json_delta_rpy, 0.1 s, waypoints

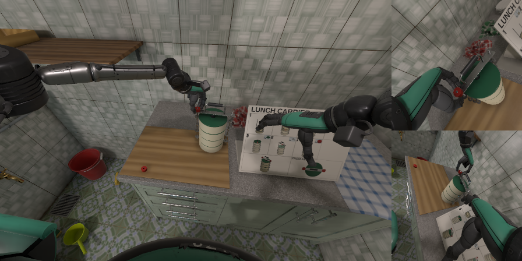R 376 -198 1182, 0 0 -100, 73 68 0, 96, tips 15 -33 109, 21 126 110, 3 127 111, -13 127 108, -30 122 87. L 577 75 1140, 2 -3 -100, -91 42 -3, 27, tips 13 -26 124, 23 -68 125, 7 -68 125, -10 -41 58, -22 -41 52. Base. Head 8 45. Camera 81 12 1507, 70 10 -71, 14 -99 0

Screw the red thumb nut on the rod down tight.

{"right": {"position": {"x": 0.0, "y": 0.0, "z": 0.6}, "rotation": {"roll": 0.0, "pitch": 0.3, "yaw": -0.2}, "thumb": {"thumb_x": 0.4, "thumb_y": 0.5, "thumb_z": 0.8}, "index": {"index_x": -0.1, "index_y": 0.6, "index_z": -0.8}, "middle": {"middle_x": 0.0, "middle_y": 0.0, "middle_z": -0.1}, "little": {"little_x": -0.2, "little_y": 0.2, "little_z": -0.1}}, "left": {"position": {"x": 0.1, "y": -0.6, "z": 0.4}, "rotation": {"roll": 0.1, "pitch": 0.6, "yaw": 10.3}, "grip": 0.30, "thumb": {"thumb_x": 1.8, "thumb_y": 0.9, "thumb_z": 0.0}, "index": {"index_x": 0.0, "index_y": -0.8, "index_z": 0.0}, "middle": {"middle_x": 0.0, "middle_y": -0.8, "middle_z": 0.0}, "ring": {"ring_x": -0.1, "ring_y": 0.0, "ring_z": 2.2}, "little": {"little_x": -0.1, "little_y": 1.1, "little_z": 2.7}}, "base": {"forward": -0.1, "left": -0.4, "turn_left": 0.0}, "head": {"pan": 0.8, "tilt": 0.0}}
